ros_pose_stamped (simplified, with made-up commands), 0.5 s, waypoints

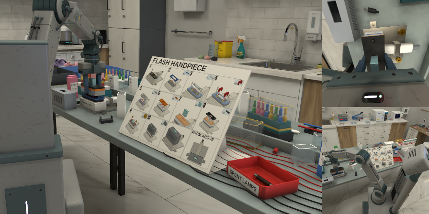R 525 -254 92, -1 1 -100, 35 -94 -1, 48. Base. Camera -893 -50 384, 91 -34 -25, -34 -94 2
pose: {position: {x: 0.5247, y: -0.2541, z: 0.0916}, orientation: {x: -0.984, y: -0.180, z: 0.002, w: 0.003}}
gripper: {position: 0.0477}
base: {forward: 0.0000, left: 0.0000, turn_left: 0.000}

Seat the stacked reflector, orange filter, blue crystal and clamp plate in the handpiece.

pose: {position: {x: 0.5245, y: -0.2540, z: 0.0794}, orientation: {x: -0.984, y: -0.176, z: -0.002, w: 0.003}}
gripper: {position: 0.0360}
